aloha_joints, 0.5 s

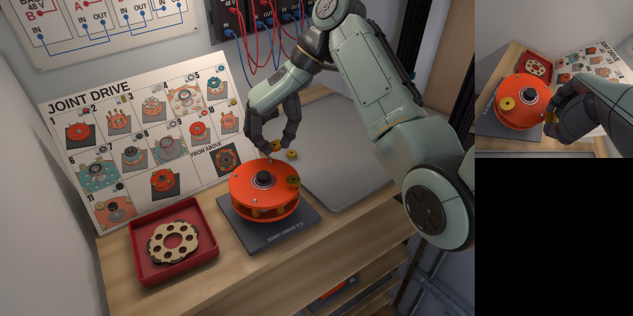R joints 15 21 99 39 -109 -67, 586 -12 133, 1 -1 -100, 38 93 -1, 19, tips 20 36 148, 31 74 150, 9 75 150, -13 51 67. Torso joints 681. Base. Camera 155 265 504, 72 -31 -62, -48 -87 -11
[0.269, 0.359, 1.727, 0.677, -1.906, -1.165, 0.17, 0.020, 0.036, 0.148, 0.031, 0.074, 0.150, 0.009, 0.075, 0.150, -0.013, 0.051, 0.067, 0.681, 0.000, 0.000, 0.000]

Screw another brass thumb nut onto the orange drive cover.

[0.241, 0.353, 1.725, 0.689, -1.922, -1.190, 0.04, 0.020, 0.048, 0.145, 0.030, 0.068, 0.148, 0.008, 0.069, 0.148, -0.013, 0.051, 0.067, 0.681, 0.000, 0.000, 0.000]
